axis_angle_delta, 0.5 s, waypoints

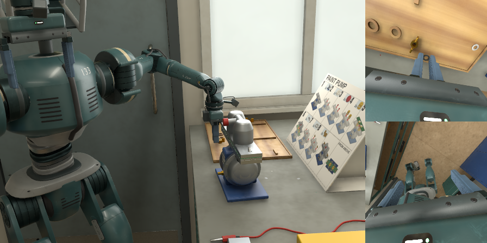R 320 -148 425, 0 0 -100, 0 -100 0, 110. L 170 548 40, 0 0 -100, 76 -65 0, 15. Base. Camera 1057 -465 558, -69 65 -31, 70 71 -6

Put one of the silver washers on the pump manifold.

right position: 0.0 0.0 0.0
left position: 10.1 -6.5 12.6; rotation: 0.14 0.18 0.97 0.5; gripper: 0.8
base: 0.0 0.0 0.0
